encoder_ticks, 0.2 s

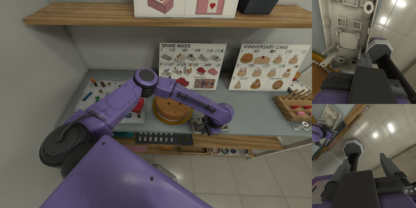R joints 164 74 56 118 7 -151 109, 341 -320 375, 0 0 -100, 0 -100 0, 94. L joints 87 4 75 82 -65 -89 53, 450 -76 19, 0 0 -100, -80 -60 0, 2. Torso joints 781. Base. Head 31 55. Camera 112 37 626, 49 29 -82, 52 -86 0
3909,2885,2683,3391,2132,331,3283,94,3039,2091,2907,2986,1311,1034,2646,2,781,0,0,2048,2401,2675

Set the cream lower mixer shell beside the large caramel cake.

3909,2885,2683,3391,2132,331,3282,94,3038,2094,2907,2991,1304,1041,2645,14,781,0,0,2048,2400,2675
